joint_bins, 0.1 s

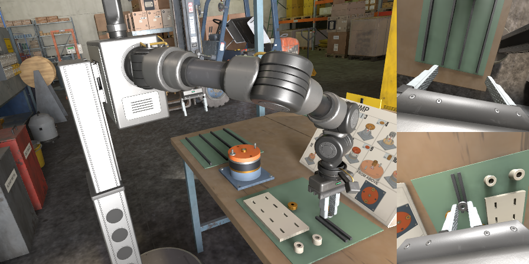R joints 86 71 -118 87 -58 0 22, 417 -587 48, 0 0 -100, -99 10 0, 23. L joints 97 50 -114 122 -59 0 64, 427 263 148, -2 -25 -97, -100 9 0, 110. Torso joints 839. Base. Camera -148 -1005 575, 39 85 -37, 89 -45 -11

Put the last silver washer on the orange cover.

130 126 132 141 122 123 142 0 128 128 128 128 128 128 128 255 128 128 128 128
